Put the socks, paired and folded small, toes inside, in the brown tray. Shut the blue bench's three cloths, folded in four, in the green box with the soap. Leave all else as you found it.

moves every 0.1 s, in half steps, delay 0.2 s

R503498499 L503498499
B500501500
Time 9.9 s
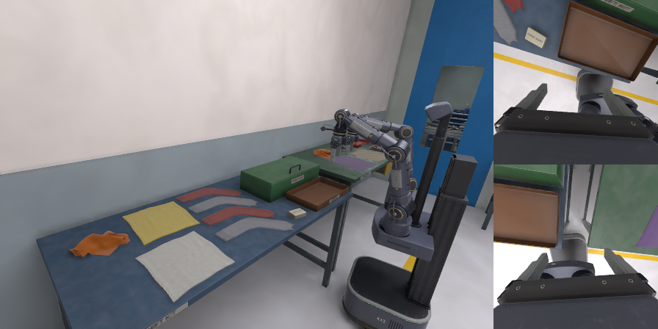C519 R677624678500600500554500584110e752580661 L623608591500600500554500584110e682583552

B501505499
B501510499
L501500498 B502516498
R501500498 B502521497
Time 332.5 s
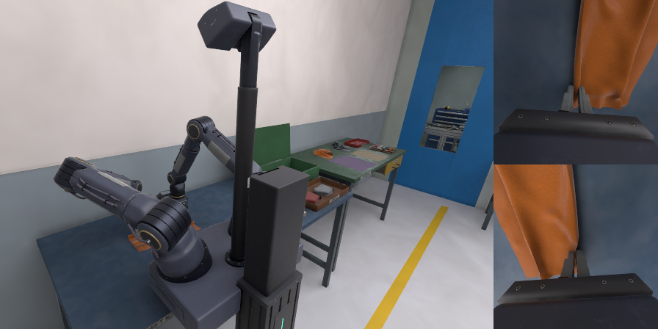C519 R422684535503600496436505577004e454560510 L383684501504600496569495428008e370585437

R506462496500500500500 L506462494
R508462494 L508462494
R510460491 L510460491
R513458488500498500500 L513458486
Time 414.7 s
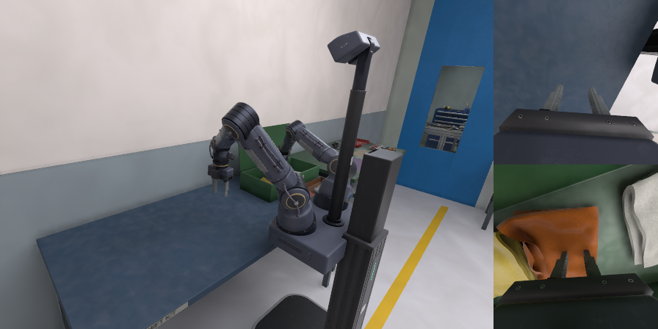C519 R564681667500600500582500557030e568575605 L473635517500600500582500443050e494539450

R510502514500492500500
R511502512500492500500
R511502512500490500500
R511502512500490500500
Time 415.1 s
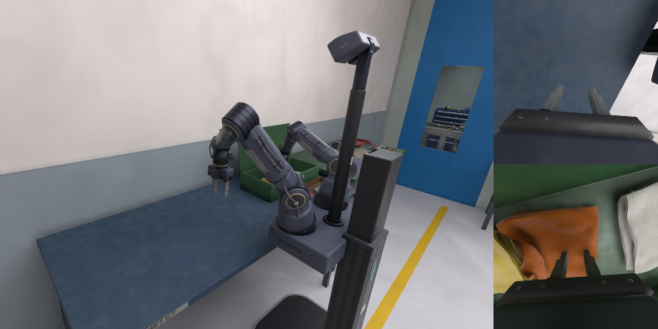C519 R565681670500600500578500562030e570576607 L473635517500600500582500443050e494539450

R510502514500490500500
R510502514500490500500
R511502512500490500500
R511502510500492500500
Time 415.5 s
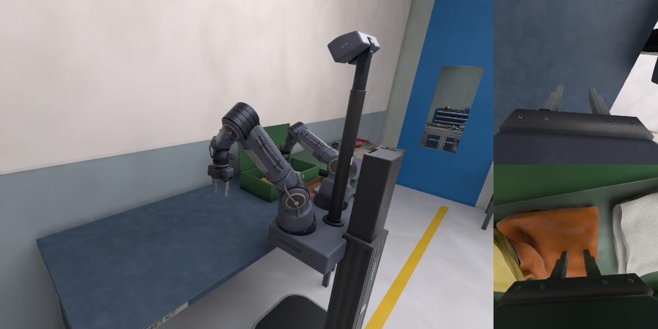C519 R567681673500600500574500568030e571578608 L473635517500600500582500443050e494539450

R508502507
hold
R503492499
R503480499
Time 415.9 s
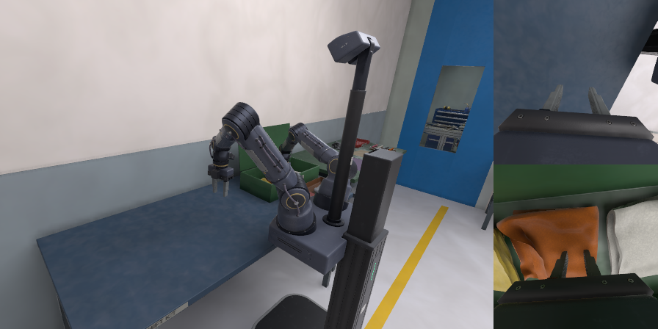C519 R568681675500600500571500571030e573579610 L473635517500600500582500443050e494539450

R503472499
R501468498
R497460490
R495450483
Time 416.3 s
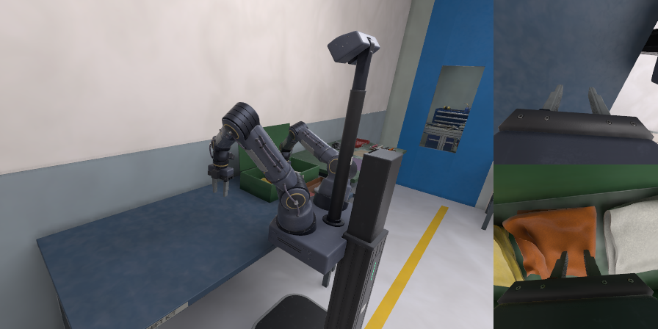C519 R568677675500600500571500571030e573577609 L473635517500600500582500443050e494539450

R495446479e492460474
R495446477e492462474
R495448477e496464475
R496450482e500466477
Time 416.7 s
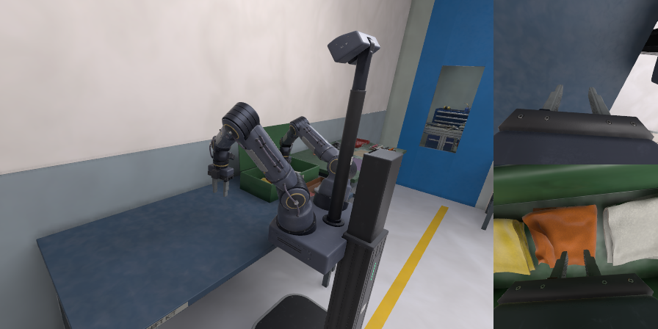C519 R567668672500600500571500571030e573569606 L473635517500600500582500443050e494539450

R496466486e499478485
Re499494496
hold
hold
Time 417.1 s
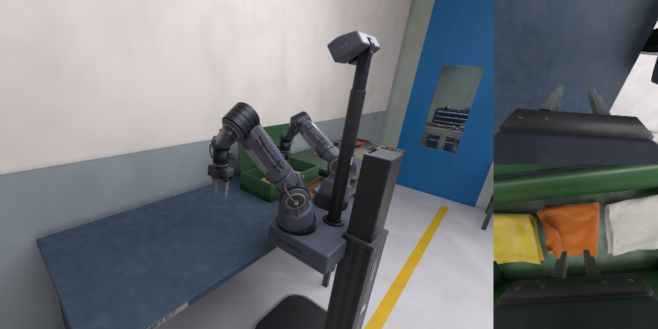C519 R566659669500600500571500571030e573562601 L473635517500600500582500443050e494539450

hold
hold
R503512492499500502496
R505528487497500503493
R506536483496500505500
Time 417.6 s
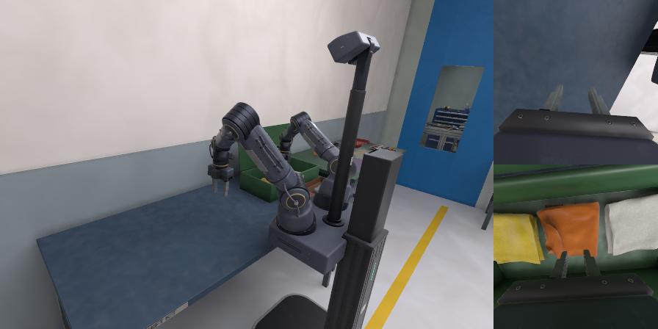C519 R566659669500600500571500571030e573562601 L473635517500600500582500443050e494539450

R504534482496500505489
R504532482
R504534482497500503497
R505534485497500503500
